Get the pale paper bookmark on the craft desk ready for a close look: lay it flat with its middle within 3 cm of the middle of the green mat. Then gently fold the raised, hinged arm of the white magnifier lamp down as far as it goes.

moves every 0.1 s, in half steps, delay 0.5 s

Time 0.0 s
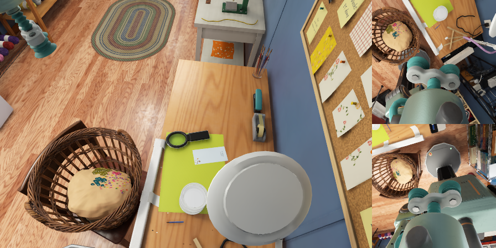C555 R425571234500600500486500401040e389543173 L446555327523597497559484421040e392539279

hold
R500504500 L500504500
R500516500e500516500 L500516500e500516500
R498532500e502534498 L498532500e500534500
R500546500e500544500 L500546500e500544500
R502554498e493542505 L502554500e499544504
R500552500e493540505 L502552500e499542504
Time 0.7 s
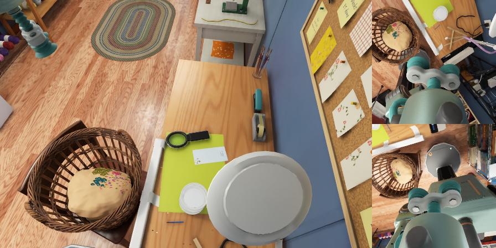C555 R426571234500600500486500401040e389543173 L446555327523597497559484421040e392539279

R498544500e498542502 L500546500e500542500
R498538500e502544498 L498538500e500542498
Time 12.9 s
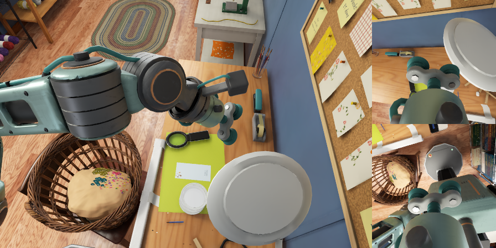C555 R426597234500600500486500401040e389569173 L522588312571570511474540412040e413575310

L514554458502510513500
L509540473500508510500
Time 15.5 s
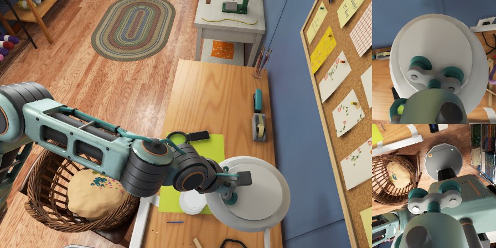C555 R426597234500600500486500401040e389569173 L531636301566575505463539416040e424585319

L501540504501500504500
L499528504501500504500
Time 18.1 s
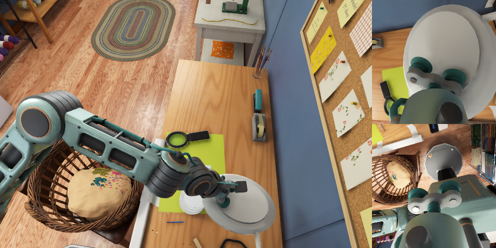C555 R426597234500600500486500401040e389569173 L533662305558581505460534415040e433595324

L496478499
L490456498
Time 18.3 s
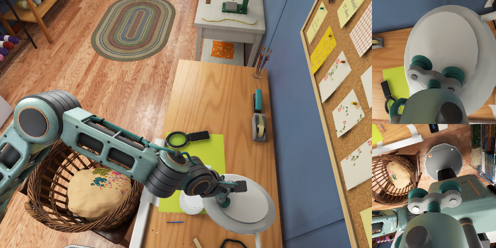C555 R426597234500600500486500401040e389569173 L532661305558581505460534415040e432595324

L478440496
L464434495
L452436493
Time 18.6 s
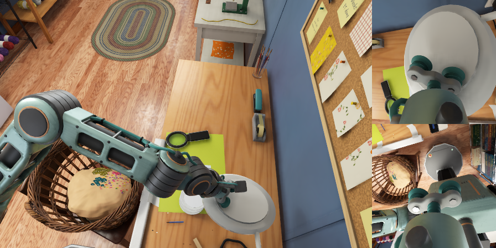C555 R426597234500600500486500401040e389569173 L532661305558581505460534415040e432595324

L444444494500500502500
L440452493
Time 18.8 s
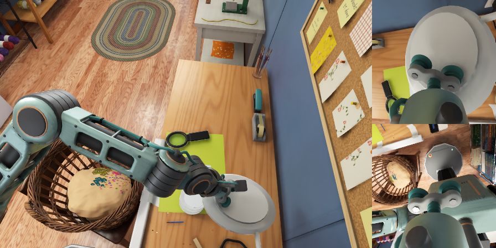C555 R426597234500600500486500401040e389569173 L532660305558581505460534415040e432594323

L442462493
L448468495
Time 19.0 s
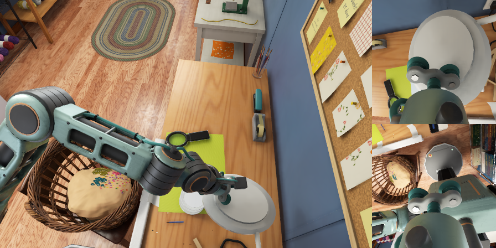C555 R426597234500600500486500401040e389569173 L530654305558581505460535415040e429591323

L460478495
L476488496
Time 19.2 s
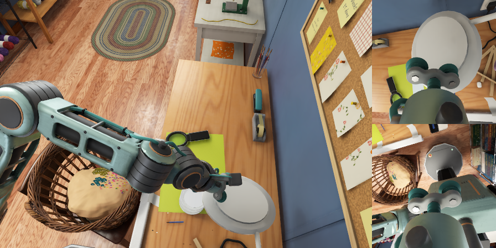C555 R426597234500600500486500401040e389569173 L525647304559581505460535415040e424588324

L490496498
hold
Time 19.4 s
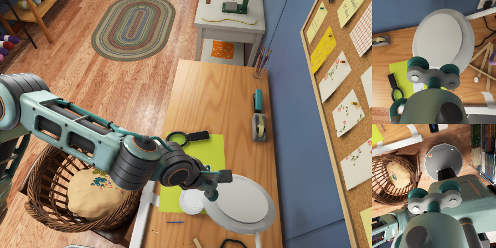C555 R426597234500600500486500401040e389569173 L519642304558581505459534415040e419585326

hold
hold
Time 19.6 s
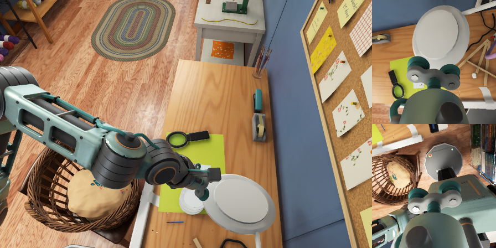C555 R426597234500600500486500401040e389569173 L513638303558581505459534415040e414582328

hold
hold
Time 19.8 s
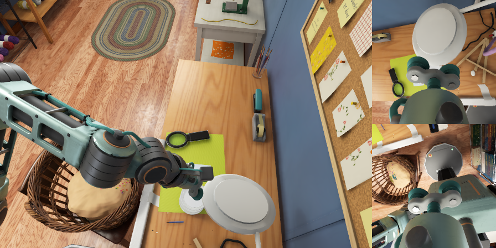C555 R425597234500600500486500401040e389569173 L510637303558581505459534415040e412581328

hold
hold
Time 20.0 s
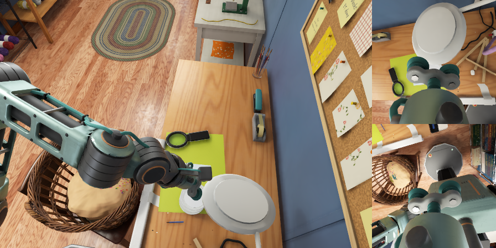C555 R426597234500600500486500401040e389569173 L510637303558581505459534415040e411581328

hold
hold
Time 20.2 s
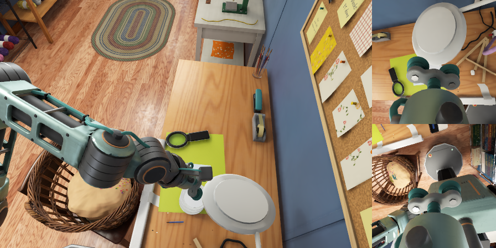C555 R426597234500600500486500401040e389569173 L510637303558581505459534415040e411581328

hold
hold
